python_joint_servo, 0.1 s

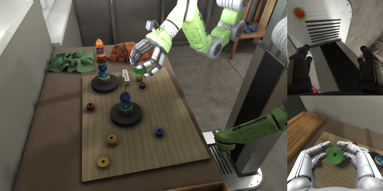R joints -34 -17 84 75 30 -110 130, 536 80 1067, 70 36 -61, 45 -89 0, 12, tips 18 -16 144, 18 12 142, -18 29 147, -18 -30 146. L joints -10 -51 37 69 58 -88 109, 88 67 508, -33 -46 -82, 4 -88 48, 126, tips 18 74 147, 18 -74 147, -18 -74 147, -18 74 147. Torso joints 610. Base. Camera 624 698 1489, -13 -74 -66, -99 17 0
right.servo_j([-0.590, -0.290, 1.460, 1.312, 0.525, -1.916, 2.263])
right.gripper.move(0.012)
right.move_thumb(0.018, -0.016, 0.144)
right.move_index(0.018, 0.012, 0.142)
right.move_middle(-0.018, 0.029, 0.147)
right.move_ring(-0.018, -0.030, 0.146)
left.servo_j([-0.170, -0.896, 0.646, 1.210, 1.009, -1.543, 1.895])
left.gripper.move(0.126)
left.move_thumb(0.018, 0.074, 0.147)
left.move_index(0.018, -0.074, 0.147)
left.move_middle(-0.018, -0.074, 0.147)
left.move_ring(-0.018, 0.074, 0.147)
torso.move(0.610)
base.move(0.000, 0.000, 0.000)

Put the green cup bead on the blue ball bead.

right.servo_j([-0.518, -0.210, 1.429, 1.251, 0.545, -1.857, 2.196])
right.move_middle(-0.018, 0.011, 0.142)
right.move_ring(-0.018, -0.012, 0.142)
